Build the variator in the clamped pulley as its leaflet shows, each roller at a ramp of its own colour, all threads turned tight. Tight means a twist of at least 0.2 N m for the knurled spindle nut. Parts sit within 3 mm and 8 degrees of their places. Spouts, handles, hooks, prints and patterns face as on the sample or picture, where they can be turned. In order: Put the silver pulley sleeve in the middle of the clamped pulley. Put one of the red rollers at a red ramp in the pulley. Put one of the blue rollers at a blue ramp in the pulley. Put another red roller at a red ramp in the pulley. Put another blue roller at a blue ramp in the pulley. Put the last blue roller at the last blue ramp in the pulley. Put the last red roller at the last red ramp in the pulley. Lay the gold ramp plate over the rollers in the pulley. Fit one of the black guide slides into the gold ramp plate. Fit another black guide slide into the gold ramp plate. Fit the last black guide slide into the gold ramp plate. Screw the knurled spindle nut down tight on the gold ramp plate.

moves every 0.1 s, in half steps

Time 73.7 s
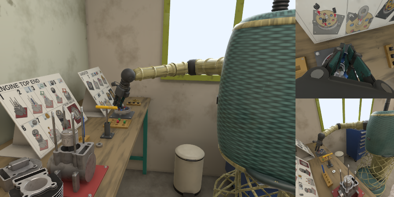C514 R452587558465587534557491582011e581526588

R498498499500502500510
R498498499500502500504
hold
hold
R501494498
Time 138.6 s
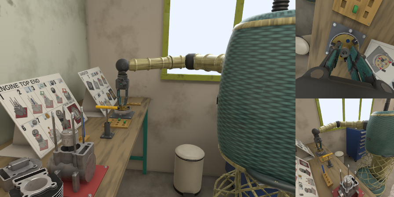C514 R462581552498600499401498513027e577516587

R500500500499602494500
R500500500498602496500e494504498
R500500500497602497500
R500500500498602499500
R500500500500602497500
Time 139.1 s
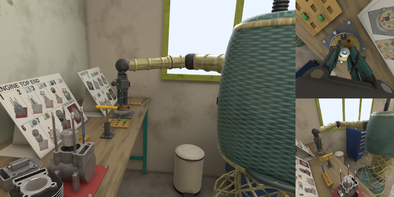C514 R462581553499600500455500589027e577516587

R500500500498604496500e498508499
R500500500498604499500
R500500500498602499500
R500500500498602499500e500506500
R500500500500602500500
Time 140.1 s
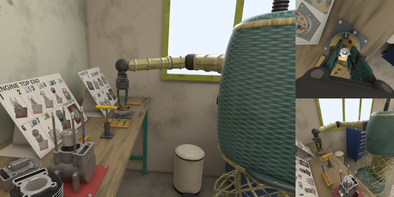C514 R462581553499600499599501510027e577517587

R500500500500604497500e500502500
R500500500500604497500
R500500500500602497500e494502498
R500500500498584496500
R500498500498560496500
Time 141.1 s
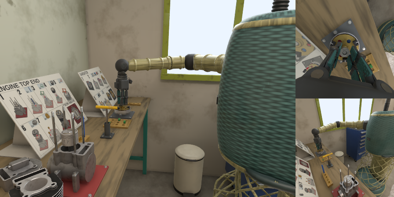C514 R462581553500600500557500418027e577517587

R500498500500460500500
R500498500499432502500e500506500
R498500499499412502500
R500502500500402500500
R500498497500400500500
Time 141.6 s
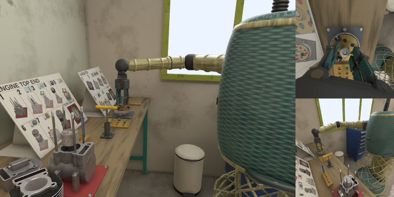C514 R462581553500600499595500470039e577517587

R500498497499400502500
R501500498500400503500
R500500500500400503500
R500498500500400500500e498512499
R500498497500400500500
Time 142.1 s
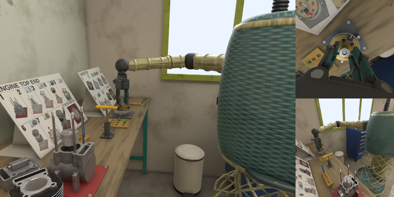C514 R462581553500600499580501560039e577517587

R500500497500400503500
R500498500500400503500e500500500
R501500498502400501500
R501502498500402500500
R498498499499400502500e500502500
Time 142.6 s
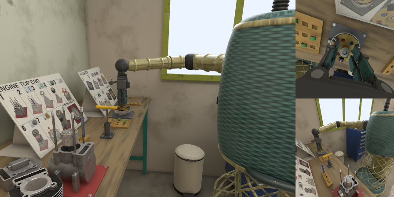C514 R462581553500600499499501600039e577516587

R500498500499400502500
R500500500502400501500
R498498499502400501500
R500498497499400502500
R501498498499402502500
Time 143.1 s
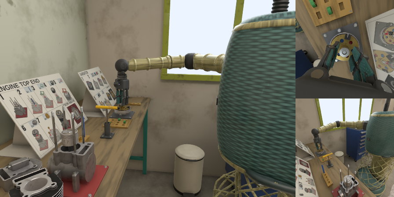C514 R461581553500600499418500557039e577515587

R500500500502400501500
R500500500502400501500
R500498497500400500500
R501498498499400502500
R500498500499400502500
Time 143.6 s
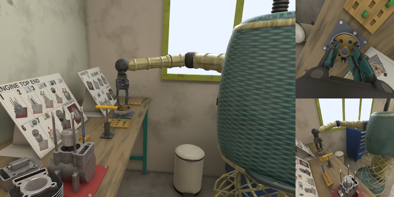C514 R462581553500600499406499467039e577514587

R500500500500400503500
R500500497502400501500
R500500497502400501500
R498498499500402500500
R500498500500412500500
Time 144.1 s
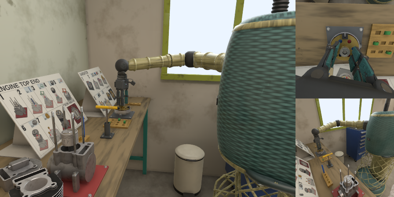C514 R462581553500600499471499404039e576512587

R501498498499434502500
R501500498500468500483
R500500500500508500500
R498500499500544500500
R500498500501576498500
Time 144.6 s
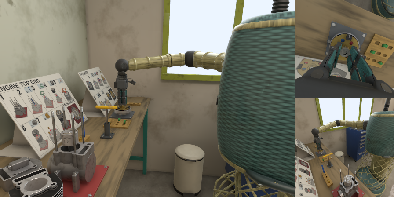C514 R462581553500600499486499401027e576511587

R500500500501596498500
R500500500501604498493
R500500500500604500504
R500500500501602498500
R500498500500602497500
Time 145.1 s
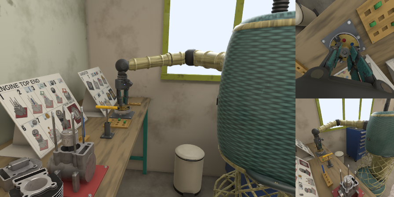C514 R462581553499600499412499453027e576509587

R500498500500602497500
R500498500501602498500
R500498500501602498500
R500498500500602497500
R500498500500602497500
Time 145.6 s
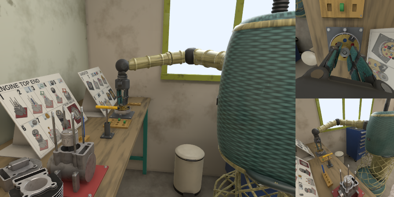C514 R462581553499600499411500546027e576507587

R500498500501602496500
R500498500501604496500
R500498500500602497500
R500498500500602497500
R500498500500602497500
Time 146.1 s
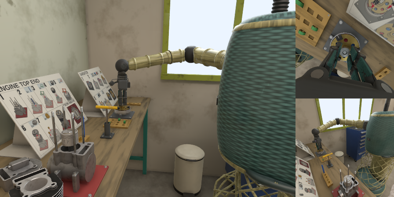C514 R462581553500600499488501599027e575504586

R500498500498602499500
R500498500500602500500
R500498500500602497500e508590509
R500498500500604497500
R500500500498616499500
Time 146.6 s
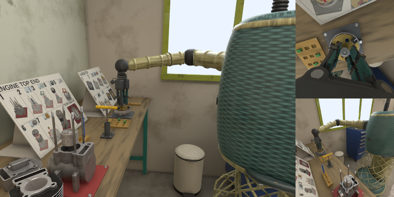C514 R462581553500600499571500571027e576511587

R500500500500616500500
R500500500500606500500
R500500500501604498500
R500500500501604498500
R500500500500602497500
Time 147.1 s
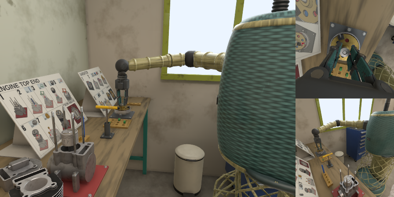C514 R462581553499600499597501475027e577512587

R500500500500596497500
R500498500500574497500
R500498500501548498500
R500498500501524498500
hold
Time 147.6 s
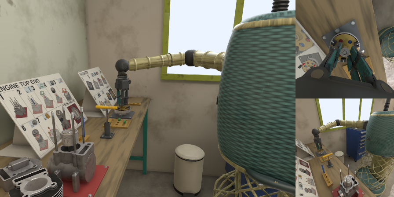C514 R462581553499600499567500426027e576510587

hold
R500498500500482500512
R500498500500460500500
R500500500500434500500
R500500497500412500500
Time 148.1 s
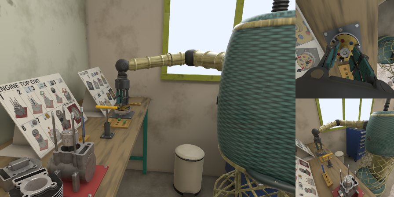C514 R462581553499600499585500447039e576510587

R500500497502402501500e500504500
R501498498502400501500
R500500500500400500500
R498498499499400502500e500502500
R500500497500400503500
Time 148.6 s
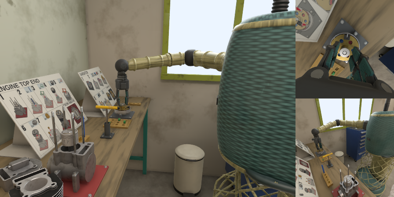C514 R462581553500600499593501537039e576510587

R501500498500400503500
R500498500502400501500
R500498500500400500500e502510501
R498498499500400500500
R500502500499400502500
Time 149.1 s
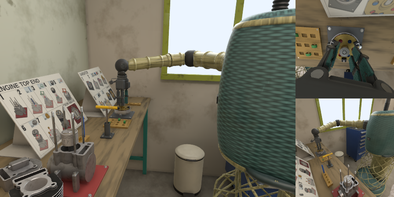C514 R462581553500600499524501597039e576511587

R501502498500400503500
R500498497500400503500e500504500
R500498497502400501500
R500498500500400500500
R500496500499400502500
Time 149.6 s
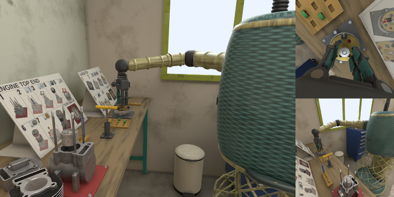C514 R462581553500600499435500576039e576511587

R500498497499400502500e500504500
R500500497502400501500
R498500499502400501500
R500498500499400502500
R501498498499400502500e502508501
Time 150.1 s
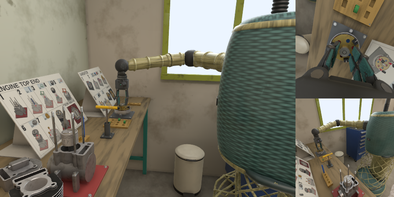C514 R462581553500600499400500492039e576511587

R500500500502402501500
R500502500502402501500
R500502497500400500500
R500498497499400502500e500504500
R500498500499400502500
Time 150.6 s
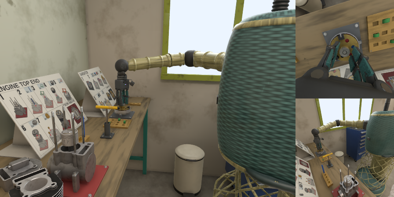C514 R461581553500600499448499415039e576511587

R502500501500400503500
R500498500502412501500e500502500
R500498497502434501500
R500498497500468500483
R501498498500506500500
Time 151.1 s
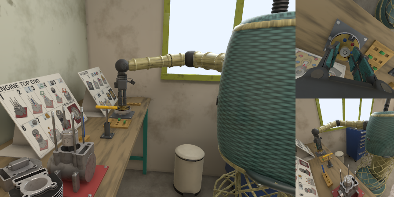C514 R462581553500600499513499401039e576512587

R501500498500544500500
R500500500501576498500
R500500500500594497500e500502500
R500500500498600499494
R500500500501600498500
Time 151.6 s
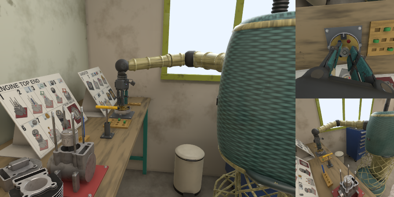C514 R462581553500600499447499415026e576512587

R500500500501600498500e500502500
R500500500500600497500
R500500500500600497500
R500500500501600498500
R500500500501600498500
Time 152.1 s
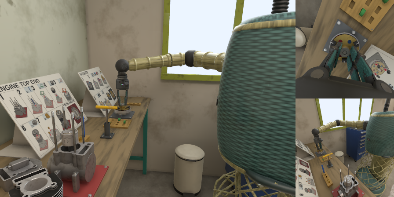C514 R462581553499600499400499494026e577511587

R500500500500600497500e496506499
R500500500500598497500
R500500500500600497500
R500500500500600497500e494500498
R500500500498600496500
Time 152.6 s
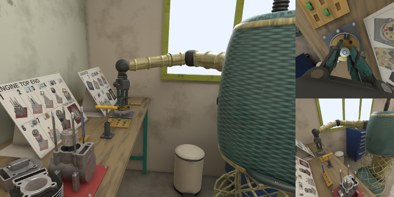C514 R462581553499600500436499577026e577511587

R500500500498600496500
R500500500500600497500
R500500500500600500500e502508501
R500500500500600500500
R500500500500600497500
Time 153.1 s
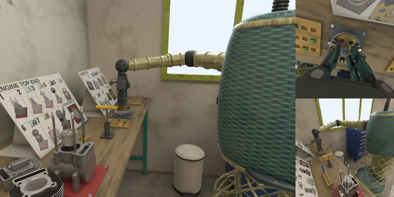C514 R462582553499600499526501597026e576511587

R500500500500600497500
R500500500500600497500e500502500
R500500500501600498500
R500500500501600498500
R500500500500600497500e500502500
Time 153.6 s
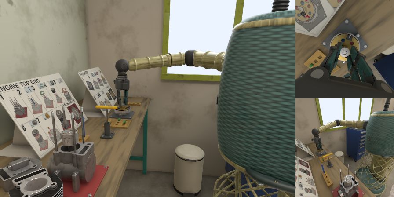C514 R462582553499600499593501536026e576510587

R500500500500600497500
R500500500500600497500
R500500500501600496500e494496498
R500500500501598496500
R500500500500580497500
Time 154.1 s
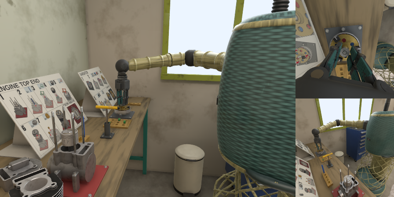C514 R462582553499600500584500446026e576510587

R500500500498556499500
R500498500500530497500e500502500
hold
hold
hold
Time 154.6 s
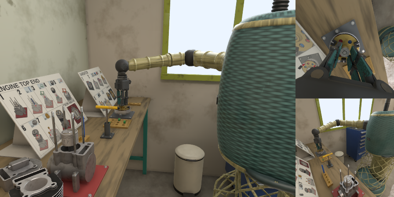C514 R462582553499600500566500425026e576510587

R500498500500482500512
R500498500500462500500
R500500500500434500500
R500500497500410500500e500504500
R500500497499402502500
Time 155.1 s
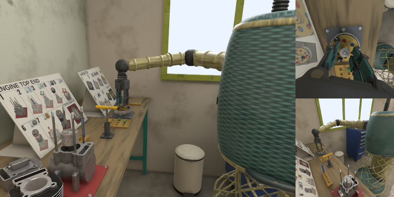C514 R462582553500600500593500463038e576510587

R498500499499400502500
R500498500502400501500e500502500
R501498498502400501500
R501500498500400500500
R498498499499400502500e500502500
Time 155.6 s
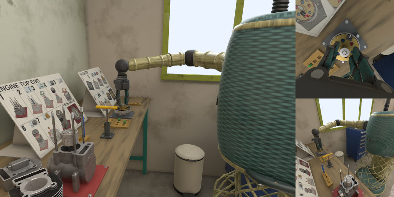C514 R462582553500600499584500554038e576510587

R498500499499400502500
R500500500500400503500
R500498500500400503500e502504501
R501498498502400501500
R500500497500402500500
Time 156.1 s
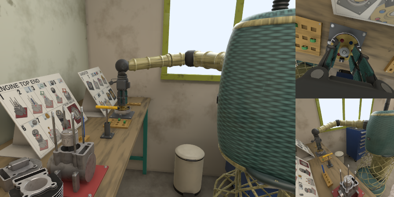C514 R462581553499600499505501600038e576511587

R500502497500402500500e500508500
R498498499500400503500
R500500500500400503500
R501498498500400500500
R501498498500400500500e500502500
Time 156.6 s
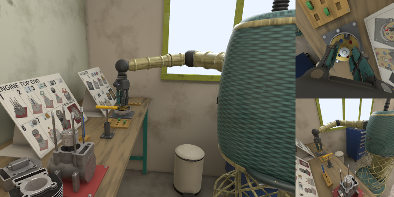C514 R462582553500600499422500563038e576511587

R498498499499400502500
R500500500499400502500
R500500500502400501500e500502500
R500498497502400501500
R500498497499400502500
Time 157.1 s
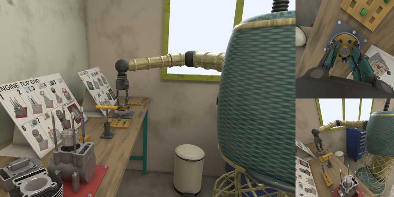C514 R462582553500600499404500474038e576512587

R500498500499400502500
R500500500502402501500e500504500
R498500499502400501500
R500500497499400502500
R501498498499400502500
